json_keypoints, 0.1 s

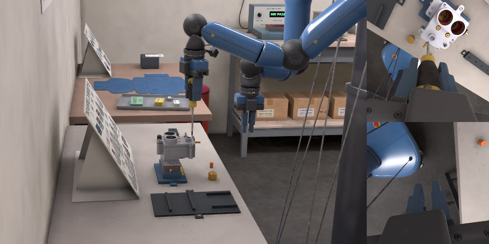R 333 -98 132, 0 -1 -100, 94 -33 0, 14. L 564 -73 279, 0 0 -100, 11 -99 0, 31. Base. Camera 1401 1511 746, -43 -85 -30, -89 45 2
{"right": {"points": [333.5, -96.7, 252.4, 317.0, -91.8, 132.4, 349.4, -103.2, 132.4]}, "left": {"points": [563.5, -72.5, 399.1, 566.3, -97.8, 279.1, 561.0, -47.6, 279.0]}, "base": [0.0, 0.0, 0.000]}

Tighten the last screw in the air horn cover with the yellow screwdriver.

{"right": {"points": [333.8, -96.7, 252.4, 317.2, -91.9, 132.4, 349.6, -103.2, 132.4]}, "left": {"points": [559.1, -78.3, 398.6, 564.6, -87.1, 278.7, 554.3, -69.9, 278.6]}, "base": [0.0, -0.1, 0.000]}
